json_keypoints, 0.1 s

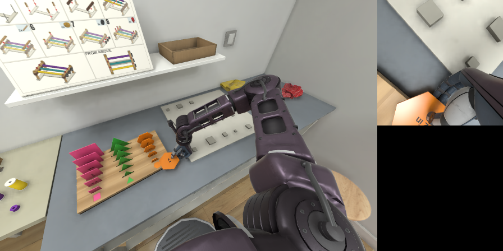R 411 -126 27, -5 67 -74, 5 -74 -67, 23, tips 13 22 104, 20 57 105, 5 57 105, -8 34 55, -18 33 51. Base. Head -28 47. Camera 121 -40 557, 60 -32 -73, -47 -88 0
{"arm": {"points": [417.1, -206.5, 115.5, 409.4, -110.3, 41.2, 411.6, -141.7, 12.5], "thumb": [13.0, 21.8, 104.3], "index": [19.6, 56.9, 105.4], "middle": [5.1, 57.1, 105.1], "ring": [-8.1, 33.6, 55.1], "little": [-17.9, 32.7, 50.6]}, "base": [0.0, 0.0, 0.000], "head": [-0.489, 0.819]}

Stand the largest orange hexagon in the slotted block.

{"arm": {"points": [417.0, -198.0, 112.1, 409.6, -103.4, 36.2, 411.6, -131.3, 10.7], "thumb": [13.0, 25.1, 103.8], "index": [19.6, 54.9, 104.9], "middle": [5.1, 54.8, 104.5], "ring": [-8.2, 33.6, 54.9], "little": [-17.0, 32.7, 50.3]}, "head": [-0.491, 0.819]}
